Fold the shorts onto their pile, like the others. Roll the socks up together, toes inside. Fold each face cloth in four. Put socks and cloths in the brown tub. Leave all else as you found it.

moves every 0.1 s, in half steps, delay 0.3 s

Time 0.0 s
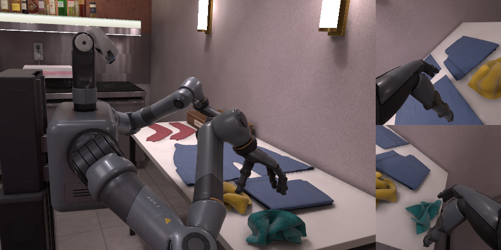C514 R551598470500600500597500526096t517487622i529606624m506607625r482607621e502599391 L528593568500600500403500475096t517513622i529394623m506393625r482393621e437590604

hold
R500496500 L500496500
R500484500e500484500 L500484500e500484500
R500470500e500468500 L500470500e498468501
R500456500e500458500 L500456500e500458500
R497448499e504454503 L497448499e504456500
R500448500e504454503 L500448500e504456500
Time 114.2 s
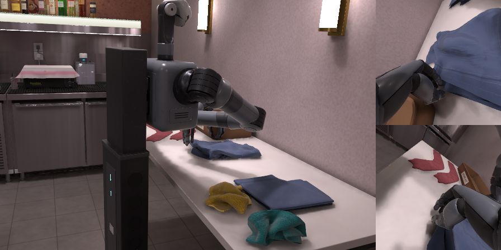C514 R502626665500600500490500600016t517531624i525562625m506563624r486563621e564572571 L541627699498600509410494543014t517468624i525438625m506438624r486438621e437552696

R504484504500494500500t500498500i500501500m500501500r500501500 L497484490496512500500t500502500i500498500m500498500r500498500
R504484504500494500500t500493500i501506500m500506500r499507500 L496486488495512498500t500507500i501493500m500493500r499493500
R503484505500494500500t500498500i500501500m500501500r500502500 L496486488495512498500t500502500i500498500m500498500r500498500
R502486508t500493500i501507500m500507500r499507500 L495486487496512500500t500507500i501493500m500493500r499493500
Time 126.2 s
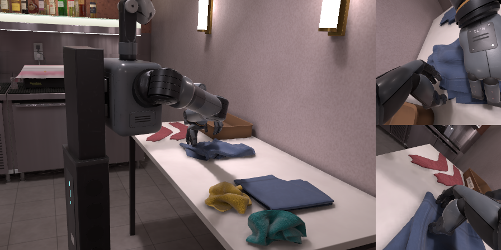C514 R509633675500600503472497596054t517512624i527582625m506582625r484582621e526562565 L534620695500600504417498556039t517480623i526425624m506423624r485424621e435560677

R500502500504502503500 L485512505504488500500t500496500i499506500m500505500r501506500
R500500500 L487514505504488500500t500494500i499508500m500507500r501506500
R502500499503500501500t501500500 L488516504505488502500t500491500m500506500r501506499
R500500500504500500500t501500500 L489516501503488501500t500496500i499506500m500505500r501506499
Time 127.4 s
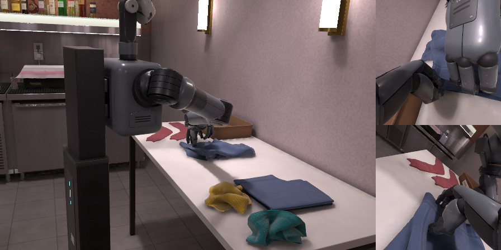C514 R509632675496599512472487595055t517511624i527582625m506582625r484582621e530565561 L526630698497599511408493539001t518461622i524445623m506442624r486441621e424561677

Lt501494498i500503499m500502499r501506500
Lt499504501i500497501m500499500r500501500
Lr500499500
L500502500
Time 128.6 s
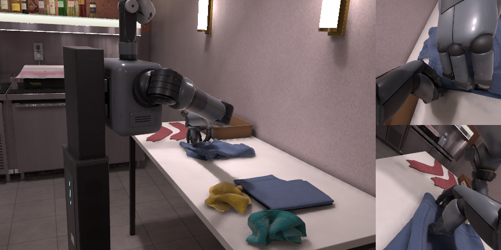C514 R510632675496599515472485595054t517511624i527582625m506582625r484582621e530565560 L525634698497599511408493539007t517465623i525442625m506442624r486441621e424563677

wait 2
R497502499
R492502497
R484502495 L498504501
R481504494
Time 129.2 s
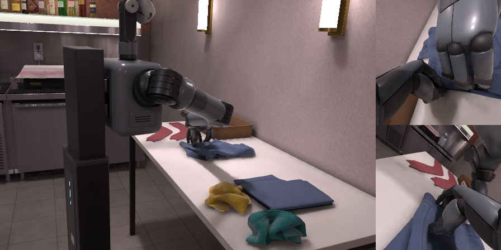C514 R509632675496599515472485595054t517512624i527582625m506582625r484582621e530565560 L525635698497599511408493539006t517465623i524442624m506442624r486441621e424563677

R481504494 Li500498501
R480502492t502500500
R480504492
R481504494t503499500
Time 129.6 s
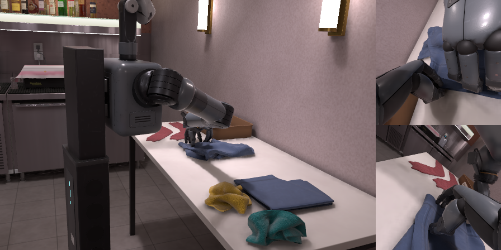C514 R506632674496599515472485595053t516512623i527582625m506582625r484582621e530566559 L525635698497599511408493539006t517465623i524442624m506442624r486441621e424563677

R480504492
R480504492t504499500
R479504493
R479504493t505498501 Li500497501
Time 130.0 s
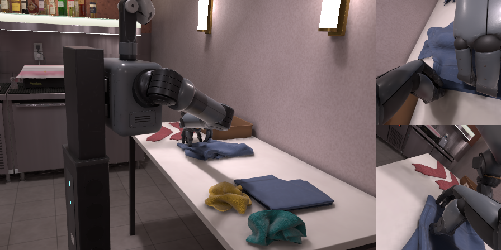C514 R503632672496599515472485595053t515512623i527582625m506582625r484582621e530568557 L525634698497599511408493539006t517465623i524442625m506442624r486441621e424563677

R478504491t505497501
R478504491t505497501
R481506494t505497500
R487506497 Li500496501
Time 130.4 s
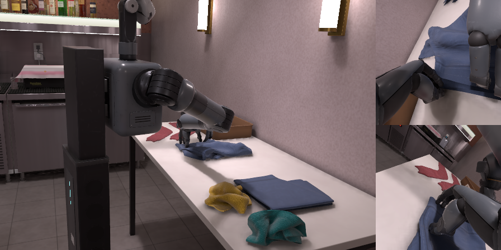C514 R499632671496599515472485595053t516513623i527582625m506582625r484582621e530570556 L525634698497599511408493539006t517465623i524443625m506442624r486441621e424563677

hold
hold
hold
Rt501499501
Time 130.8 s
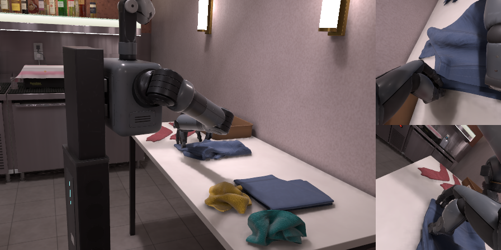C514 R495632670496599515472485595054t519511623i527582625m506582625r484582621e530571555 L525634698497599511408493539006t517465623i524442625m506442624r486441621e424563677

R500502500t500499501 L501502502
R500494500 L500486504500500500500
R502488499497500499500t500499500 L501472506
R503488501496500500500 L503468505i500499500
R501490502496500500500t499500500i500499500m500499500r500498500 L508472503i500502499
R502492499492502497500t499505500i500497500m500498500r501494500 L526480503
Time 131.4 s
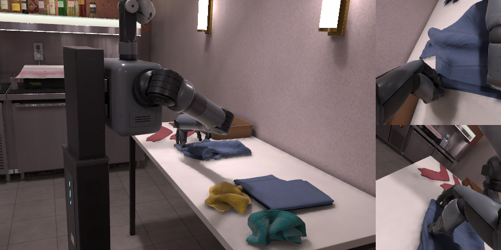C514 R495632669496599515472485595055t518511624i527582625m506582625r484582621e530571555 L525633698497599511408493539007t517465623i525440625m506442624r486441621e423563677

R503496496487502496500t499509499i500494499m500497499 L547490501i500502499
R506498495485500496500i500495500m500497499r500495500 L562496494i500501500
R511500495487500496500i500496500m500496500r500495500 L562496485
R511500495487500496500i500497500m500496500r500495500 L546498466
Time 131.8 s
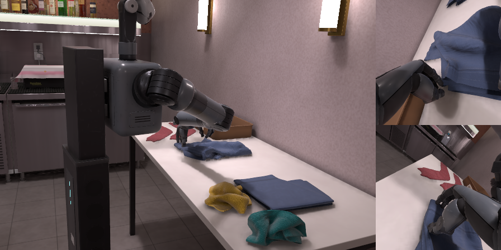C514 R496629669497600509473491596052t518512624i527580625m506581625r485579621e530569557 L529627699497599511408493539007t517465623i525441625m506442624r486441621e425561677

R506502495487500497500r500495500 L528504450
R504504496487500497500m500498500r500496500 L518510446
R505506497489500496500t499499500m500498500 L513514455
R504508498494500496500r500498500 L508518471
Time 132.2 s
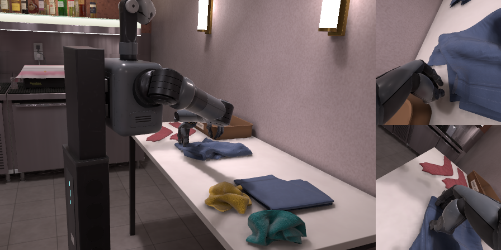C514 R498630668500600498473502596040t517519623i526575624m506576624r485573621e530565560 L540627694496599511408493539007t517465623i525441625m506442624r486441621e436563676

R502508499496500497500 L503520487
R502506499497500499500 L499522494
R502506499 L498520496
L499512498
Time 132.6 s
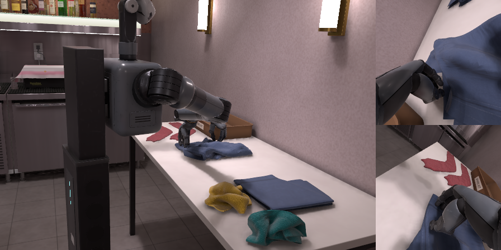C514 R499631667502600492473509596039t517519623i526574624m506574624r485569621e528563563 L543630686497599511408493539007t517465623i525441625m506442624r486441621e437566674

hold
hold
L498500501
R500500500
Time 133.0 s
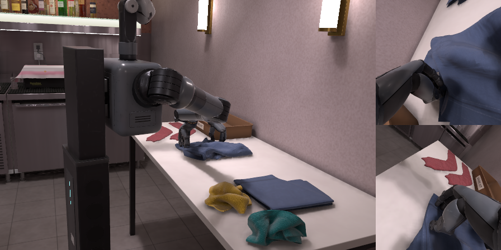C514 R499632667502600491473510596039t517519623i526574624m506574624r485569621e528563563 L543634685497599511408493539007t517465623i525441625m506442624r486441621e437567673

L500502500
R500502500 L500504500
R500504500 L500504500
R499506498 L500504500
R499506498 L500504500
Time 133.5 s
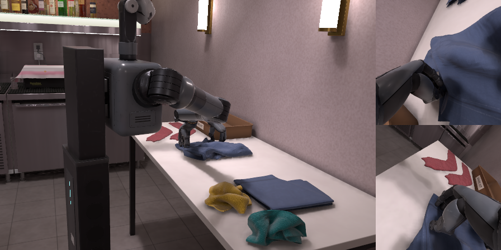C514 R499632667502600491473510596039t517519623i526574624m506574624r485569621e528563563 L543634685497599511408493539007t517465623i525441625m506442624r486441621e437568673

L500506500
R502504499
hold
R502506499
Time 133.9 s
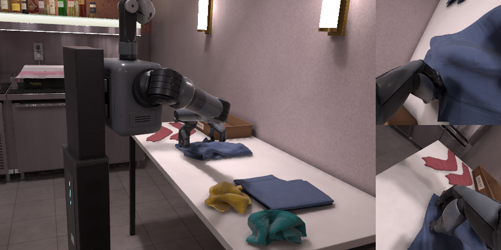C514 R499633667502600491473509596039t517518623i526574624m506574624r485569621e527564563 L543634685497599511408493539007t517465623i525442625m506442624r486441621e437568673

hold
hold
L499506503
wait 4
Li500498500
R496506497
R487506496
R480506492 Li500498501
R475506490
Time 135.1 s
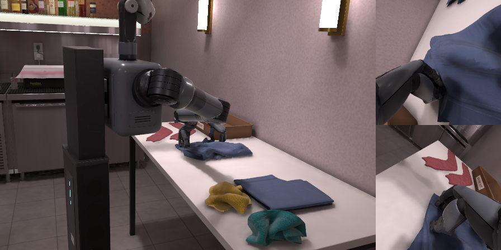C514 R499633667502600491473509596039t517518623i526574624m506574624r485569621e527564563 L543635686497599511408493539006t517465623i524442624m506442624r486441621e438568673

R475504490
R475506490
R478506491 Li500498501
R476504492
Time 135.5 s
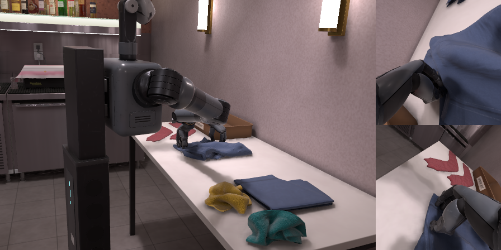C514 R496633666503600491473509596039t516518623i526574624m506574624r485569621e527565563 L543635686497599511408493539006t517465623i524442624m506442624r486441621e438568673

R476506492
R476506492 Li500497501
R476504492
R475506490
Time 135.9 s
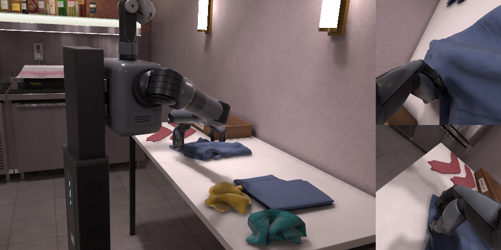C514 R491633664503600491473509596039t516518623i526573624m506573624r485569621e527566562 L543635685497599511408493539006t517465623i524442624m506442624r486441621e438568673

R475506490
R476506492
R476506492
R473506491
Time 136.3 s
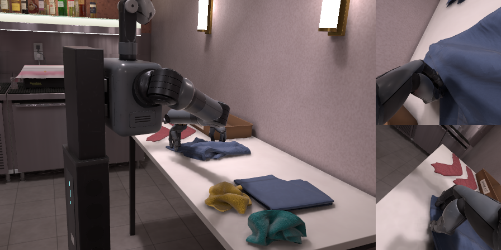C514 R486633662503600491473509596038t516518623i526573624m506573624r485569621e527567562 L543635686497599511408493539006t517465623i524442625m506442624r486441621e438568673

R473506491 Li500496501
R475506490i500501501
R481506494
R489506496r500499500
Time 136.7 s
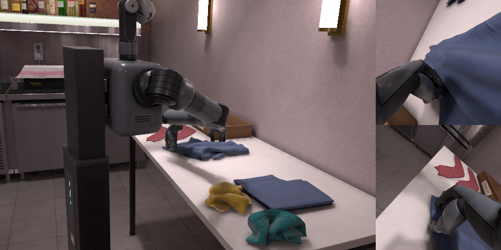C514 R481633660503600492473509596038t516518623i526573624m506573624r485569621e526568562 L543635686497599511408493539006t517465623i524442625m506442624r486441621e438568673

Ri500501500m500500501
hold
Rr500499500
hold
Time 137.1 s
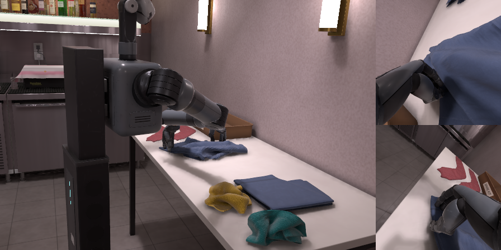C514 R478633659503600492473509596038t516518623i526572625m506573623r485569621e526569562 L543635686497599511408493539007t517465623i525442625m506442624r486441621e438568673

hold
R497500499498498501500 L501494502
R497492499498496501500 L503478505i500496501
R497484499498496501500 L504464509i500498501
R499478498501496502500i500505501m500504501r499508500 L503458510t500501500i500501499m500499500r500499500
R499476498503494501500t500495500i501508500m500508500r499511500 L498460510m500498500
R500478500503494501500t500498500i501505500m500506500r499511500 L496464509497504499500i500502499m500499500
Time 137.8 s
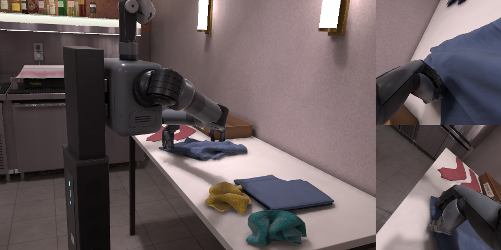C514 R478633659503600491472509595038t516518623i526572624m506573624r486567621e526568562 L543633686497599511408493539008t517465623i525439625m506442624r486441621e437567674

R498478501503492501500t500495501i500504500m500504500r499507500 L488468511496510500500t500504500i500498500m500496500r500497500
R496478502504490503500t500498500m500502500r500504500 L476470514493516499500t500501500i500499500m500499500r500499500
R495476503504488503500t501494500i500505500m500505500r500505500 L465470511491520500500t500506500i500495500m500495500r500495500
R493476504505488502500t501497500i500502500m500503500r500503500 L455470509490520498500t500502500i500498500m500499500r500498500
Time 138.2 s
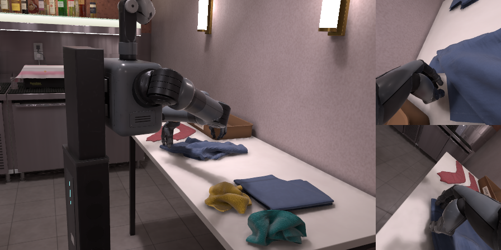C514 R478628659502600493468508594047t516516623i526579625m506579625r485577621e528567561 L543624688497599510409493540009t517466623i525440624m506440624r486440621e437564675

R491478504505488502500t500495500i500504500m500504500r500504500 L450476507490520498500t500506500i501494500m500494500r499494500
R493482504506488504500t500493500i501507500m500506500r499507500 L450482507491520500500t500502500i500498500m500498500r500498500
R494488505504490503500t500494500 L454490505494518501500t500506500i501494500m500494500r499494500
R497492504501492502500 L459496503496514500500t500503500i500497500m500497500r500497500
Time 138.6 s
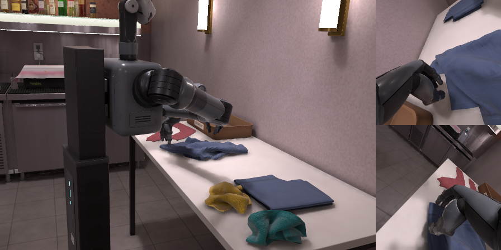C514 R477623660501600496460504592055t517511623i527582625m506583625r484582621e529564561 L536618690499600505415497552017t517470623i525437625m506437624r486436621e432561677

R495492503500494500500i500501500r500501500 L460500500498512501500t500506500i501495500m500494500r500495500
R496492504500496500500 L461500497500512500500t500503500
R496494504500496500500 L462500499500512500500t500505500i500495500m500495500r500495500
R497494504500494500500 L462500497498510501500i500496500m500496500r500496500
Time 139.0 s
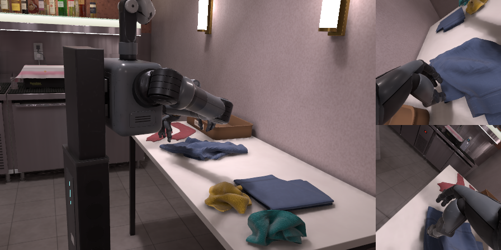C514 R475620661500600499453501588067t517505623i527589625m506588625r484589621e530563562 L525615692500600500422500563026t517475623i525432625m506432624r485431621e426559678

R497496504 L461500497499510503500t500505500i500495500m500496500r500495500e472484503
R497496504500496500500 L462500495500512500500t500504500i500495500m500495500r500495500
R496498502500496500500 L462500495500512500500t500505500i500496500m500496500r500495500
R496498502500496500500 L462500492500510500500t500510500i501492500m500491500r499491500
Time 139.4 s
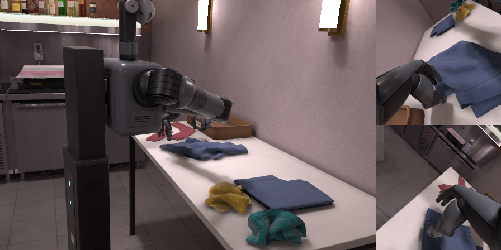C514 R474619662500600499450501587068t517505623i527589625m506589625r484589621e529562563 L518615691500600500427500569035t516478623i526427625m506427624r485427621e420558678

R499498503500496500500 L472500494500508500500i501493500
L487500497
hold
Li500499500
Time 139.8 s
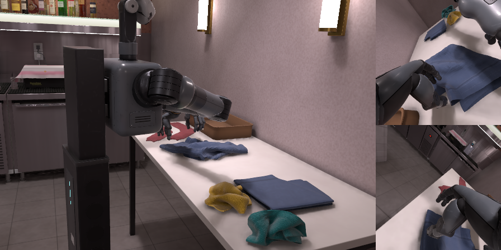C514 R474618663500600499447501585068t517504623i527589625m506589625r484589621e528561564 L509615690500600500434500575048t516485623i526421625m506420624r484420621e414555679

Rt500502500m500499500 Lt500498500i500501500r500501500
R502508504503496501500t500504500i500499500r500499500 L495510498498498501500t501495500m500501500r500502500
R504520509503490501500t500508500i500497500m500498500r500497500 L487526497498496501500t501491500i500504500m500502500r500504500
R506528513503486501500t500502500i500499500m500499500 L485538496500496500500t500499500i500501500m500501500
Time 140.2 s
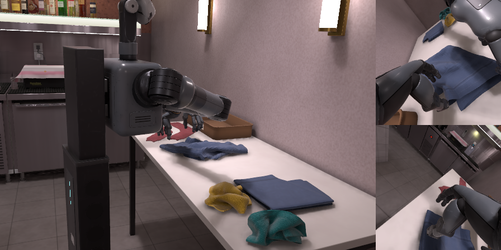C514 R474618663500600498446501584068t517504623i527589625m506589625r484589621e528561564 L507615690500600500435500576059t516491623i527416625m506415624r484415621e412555678

R506530513504484503500t500508500i500496500m500497500r500497500 L486538498499496498500t500490499i499507500m500504500r500504500
R504528509504486503500t500498500i500498500e490504507 L487536497499496498500t500501500i500503500m500503500
R505526506504490500500 L490532498500496500500t500496500m500501500
R503526505503494501500t500496500 L494530496500496500500t500504500m500502500
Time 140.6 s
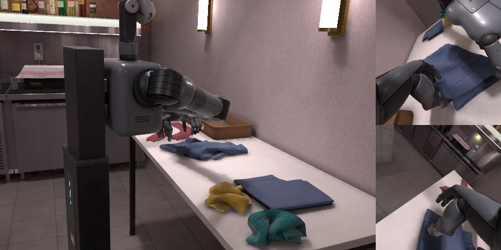C514 R475622665499600500441500581061t517510623i527587625m506587625r484587621e527562565 L505620689500600499434500575051t517485623i527418625m506416624r484418621e411556678

R501526502500496500500 L496528497t500502500m500502500
R501524502 L497528499
R501522502e494498505 L497526499
R500516500e496494506 L499518498
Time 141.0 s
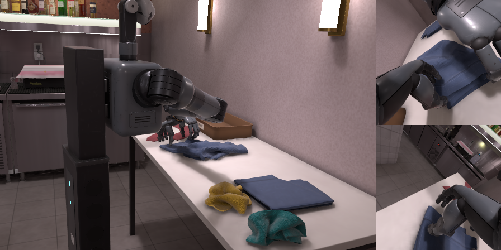C514 R475628666498600502435497576060t517509623i527585625m506585625r484585621e524564566 L503627689501600499432501573047t517483623i526421625m506419624r485421621e409558677

R500506500e499496503
R500502500 L500500500
hold
hold
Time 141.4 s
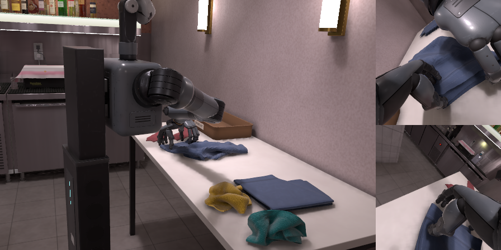C514 R476632667498600502434497575060t517508623i527585625m506585625r484585621e523564567 L502633688501600499431501573048t517485623i526421625m506421624r485421621e409561676

R500502500 L500502500
R500504500 L500504500
R499506498 L499506498
R499506498 L499508498
R500506500t500501500 L500508500
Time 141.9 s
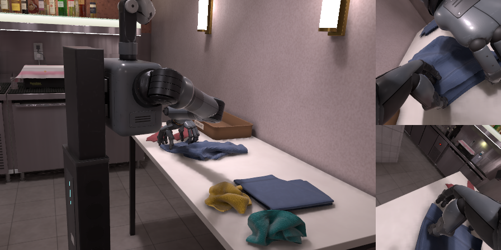C514 R476633667499600502434498575060t517508623i527585625m506585625r484585621e523564567 L502633689501600499431501573048t517485623i526421625m506421624r485421621e410561676

R500506500 L500508500
R500508500
R500510500 L500506500
L500508500
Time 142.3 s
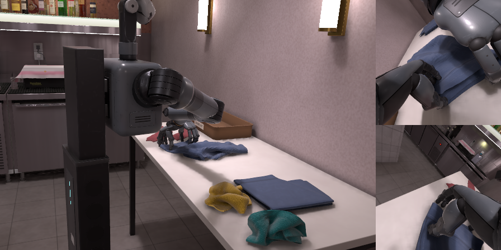C514 R476634667499600502434497575060t517508623i527585625m506585625r484585621e522565567 L502634688501600499431501573047t517485623i526421625m506421624r485421621e410562676

Li500499500
Rt502502501
Lm500499501
L498508501
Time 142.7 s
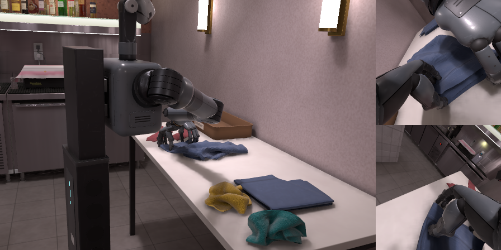C514 R475634667499600502434498575061t516508623i527585625m506585625r484585621e522565568 L502635688501600499431502573047t517485623i526422624m506421624r485421621e410562676

Li500498500
Rt502502500 Li500498501m500499501
Rt503502500 Lt500501501
Li500498501
hold
Li500497500
L498510501498500501500
R501508502498500501500 Lm500498501
R501508502497500499500 L498508501498500501500
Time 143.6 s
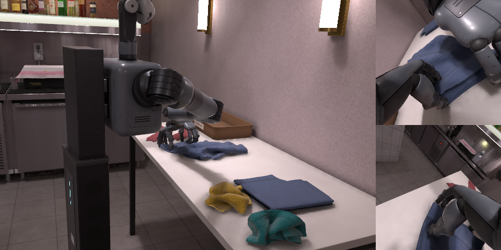C514 R475634667499600502434498575060t516508624i527585625m506585625r484585621e522565568 L502635688502600499431502573048t517486624i526422625m506421625r485421621e410562676

R498506501496502497500 L498508501497500499500t500500499
R498506501496502497500
R500506500496500497500 L500510500497500499500
R500506500t502502500 L500508500
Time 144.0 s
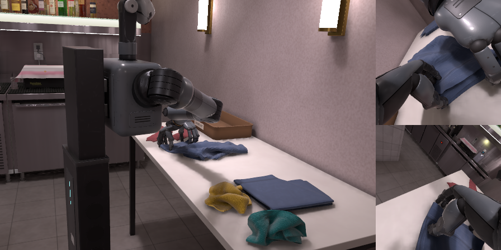C514 R476634667500600500434500575060t517508624i527585625m506585625r484585621e521564569 L502635688502600498431503573048t517486624i526421625m506421625r485421621e410562676

R500508500
hold
Lm500499500
Rt500501500 L500510500i500499499
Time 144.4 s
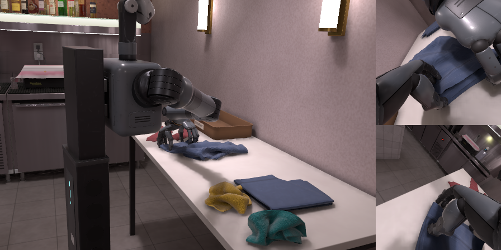C514 R475635667503600498434503575060t518509624i527585625m506585624r484585621e520563570 L502635688503600496431505572049t517486623i527420625m506421625r485421621e410563676

hold
Rm500501500
L500508500i500500501
hold
Rt500501500
Rt499502500m500500501 Lt500499501m500499500
Rt499504500i500499500m500499500r501494500 Lt500495500i500502499m500501500r500505500
Rt500511500i500494500m500497500 Lt501487499i499507499m500504499r501506500
R503510501t501519498i499490499m500495499 Lt501479496i499512498m500506499
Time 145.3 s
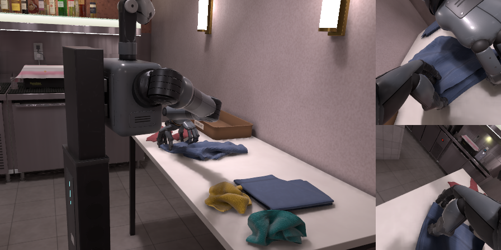C514 R475635667502600498434503575060t518509624i527585625m506585624r484585621e520564570 L502635688503600496431505572049t517486623i527420625m506421625r485421621e410563676

Rt501522497i499488499m500493499r500497500 Lt502479496i499512499m500507499r500504500
R502508499t502523496i499486499m500492499r500496500 L498508501t501483496i499510498m500507499r500504500
Rt500493501i500503501m500500501r500501500 L498508501t500494500i500505500m500506500r501506500
Rt500485502i501507501 Lt500502501i500502500r501506500
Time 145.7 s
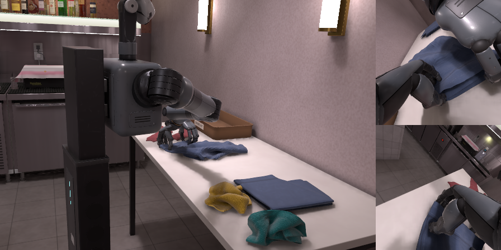C514 R475635667502600498434503575052t517514624i527582625m506583624r484580621e520564570 L502635688503600496431505573036t517477623i526426624m506424624r485426621e410563676

Rt500480502i501510501m500504501 L498508501t500505502m500503501r500506500
Rt500485500i501508500 Lt500505502
Rt500492500i500504500m500498500r500498500 L497510504t500504502i500499501r500503500
Rt500501500i500501500m500499500r500497500 Lt499504501m500501500r500501500
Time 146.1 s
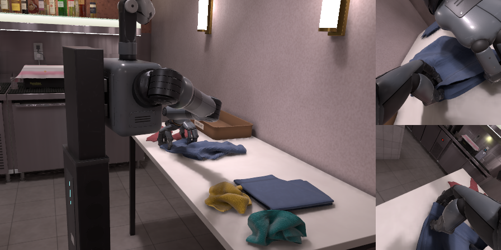C514 R475635667502600498434503575045t517517624i526577625m506580625r484580621e520564570 L503635688504600496431505573018t518466621i525433624m506430624r486432621e410563675

R501508502t501515499i499493500m500497500r501494500 Lt499507501i500496501m500499501r500496500
Rt502528496i499486498m500494499 Lt499510501i501494501m500496501r499492500
Rt503538491i498480496m500491498 Lt499510501i501494501r499492500
Rt502528493m500491498r500496500 L498510501t500509501i501494501m500496501
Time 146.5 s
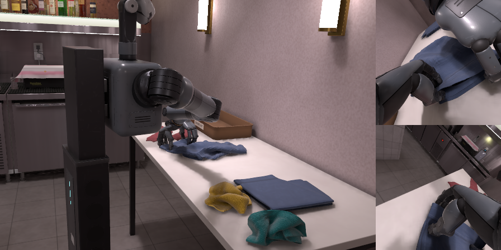C514 R475635667502600498434503575055t517509624i527580625m506580624r485578621e520564569 L503635688504600496431506573021t517470623i525433624m506431624r486435621e410563675

Rt501512497i499493499m500493499r501494500 Lt500508500i501494500m500496500
R501506502t500498502i500499501r501492500 Lt500508500
R500506500t500493503i500501502m500497501r501493500 Lt500507501i500495500
R500508500t499493503r501494500 L498508501t500506501m500497501
